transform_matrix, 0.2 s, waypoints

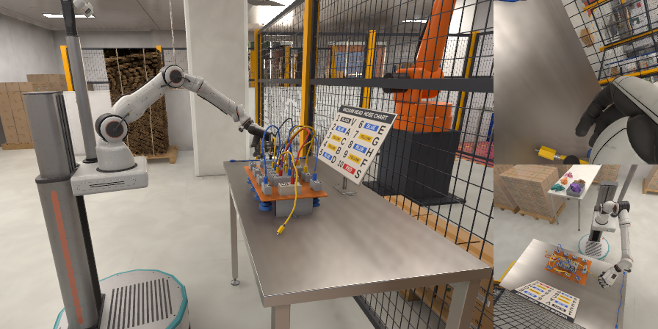R 797 33 957, -10 -50 -86, 97 -23 2, 17, tips 24 40 155, 24 94 157, 8 62 105, -14 57 94, -30 55 85. Base. Camera 205 -1385 1368, 31 91 -28, 95 -32 -1
matrix: 0.205 0.973 -0.102 0.797 0.836 -0.228 -0.499 0.033 -0.509 0.017 -0.861 0.957; gripper: 0.017; thumb: 0.024 0.040 0.155; index: 0.024 0.094 0.157; middle: 0.008 0.062 0.105; ring: -0.014 0.057 0.094; little: -0.030 0.055 0.085
base: 0.000 0.000 0.000

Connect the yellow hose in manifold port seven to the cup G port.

matrix: 0.177 0.971 -0.163 0.797 0.682 -0.240 -0.691 0.033 -0.710 0.011 -0.704 0.927; index: 0.025 0.093 0.157; little: -0.030 0.055 0.084
